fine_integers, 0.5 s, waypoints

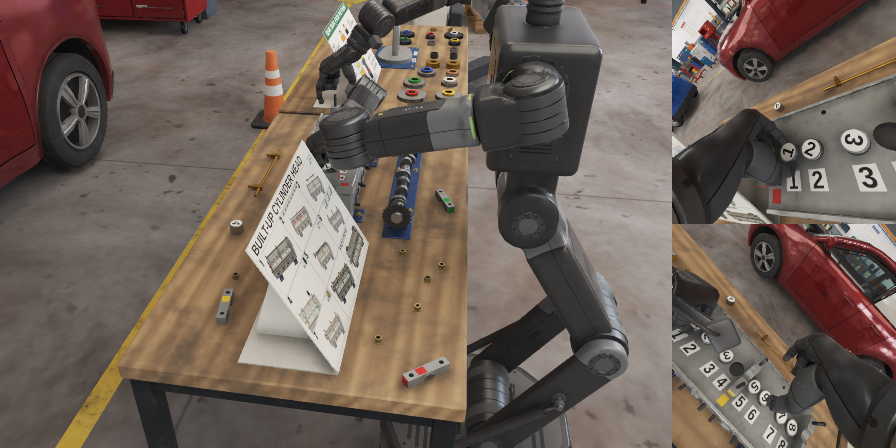R 438 -298 243, 1 1 -100, 96 29 1, 40, tips 15 9 125, 15 84 125, 6 44 74, -10 40 66, -21 39 59. L 436 -102 132, 0 0 -100, -94 -34 0, 16, tips 15 -24 124, 15 -66 126, 6 -45 63, -10 -43 56, -22 -41 51. Base. Camera 151 1212 860, 16 -82 -55, -98 -18 -1
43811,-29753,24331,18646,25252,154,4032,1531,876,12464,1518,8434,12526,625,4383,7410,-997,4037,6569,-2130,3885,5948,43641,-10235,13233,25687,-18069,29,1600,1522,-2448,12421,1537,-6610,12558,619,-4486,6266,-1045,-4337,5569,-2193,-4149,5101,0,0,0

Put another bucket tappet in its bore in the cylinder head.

43826,-29748,24320,18649,25253,160,4053,1526,822,12466,1521,8452,12526,626,4385,7420,-1013,4071,6525,-2109,3950,5864,43701,-10206,13190,25691,-18066,58,2471,1415,-1654,12424,1433,-6903,12556,617,-4494,6268,-1069,-4372,5540,-2148,-4144,5104,-12,14,0
